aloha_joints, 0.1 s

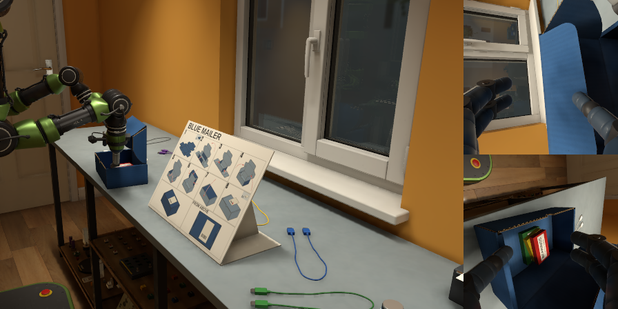R joints -3 -9 117 10 -107 -83, 394 -77 121, 1 76 -65, 0 65 76, 69, tips 0 -42 146, 12 43 147, -12 43 146. L joints -20 -17 132 8 -84 -14, 475 24 236, 78 -55 -29, -24 17 -96, 72, tips 0 47 145, 12 -42 147, -12 -42 146. Torso joints 633. Base. Camera 75 -1503 533, 47 84 -28, 87 -48 2
[-0.347, -0.292, 2.311, 0.146, -1.462, -0.244, 0.57, 0.000, 0.047, 0.145, 0.012, -0.042, 0.147, -0.012, -0.042, 0.146, -0.058, -0.165, 2.051, 0.179, -1.864, -1.448, 0.54, 0.000, -0.042, 0.146, 0.012, 0.043, 0.147, -0.012, 0.043, 0.146, 0.633, 0.000, 0.000, 0.000]

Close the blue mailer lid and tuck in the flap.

[-0.313, -0.256, 2.224, 0.168, -1.400, -0.285, 0.59, 0.000, 0.049, 0.145, 0.012, -0.042, 0.147, -0.012, -0.041, 0.146, -0.059, -0.167, 2.039, 0.182, -1.855, -1.447, 0.67, 0.000, -0.058, 0.145, 0.012, 0.043, 0.147, -0.012, 0.044, 0.146, 0.633, 0.000, 0.000, 0.000]
